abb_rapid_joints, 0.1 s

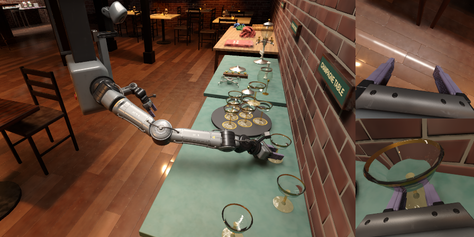R joints 46 59 -26 40 -24 -4 -124, 672 -786 772, 86 -32 -39, -35 -94 0, 42. L joints -1 25 0 104 -66 -50 -136, 468 255 530, 42 -25 -87, -54 -84 -2, 94. Torso joints 170. Base. Camera -103 -1234 1450, 40 75 -53, 88 -48 -1
T_ROB_R: MoveAbsJ [46.4,58.9,-25.7,39.9,-24.0,-3.6,-123.7], vmax, fine, tool0;
T_ROB_R: g_MoveTo 41.8;
T_ROB_L: MoveAbsJ [-0.7,25.4,-0.3,103.9,-66.2,-49.7,-135.6], vmax, fine, tool0;
T_ROB_L: g_MoveTo 94.0;
Set_torso [170.2];
Set_base [0.0,0.0,0.0];

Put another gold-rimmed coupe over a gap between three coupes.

T_ROB_R: g_MoveTo 1.8;
Set_base [-0.1,-0.1,0.0];
